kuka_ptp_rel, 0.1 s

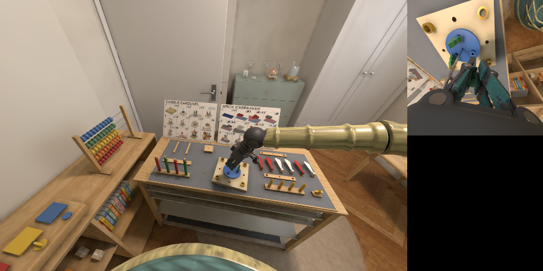R joints 108 36 67 122 90 54 26, 624 16 146, 14 30 -95, -86 51 3, 9. Torso joints 588. Base. Camera 133 23 700, 76 22 -61, 28 -96 0

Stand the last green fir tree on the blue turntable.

PTP_REL {A1 -0.45, A2 0.24, A3 -0.50, A4 -0.01, A5 -0.74, A6 -0.45, A7 -0.07}
GRIP(0.1)
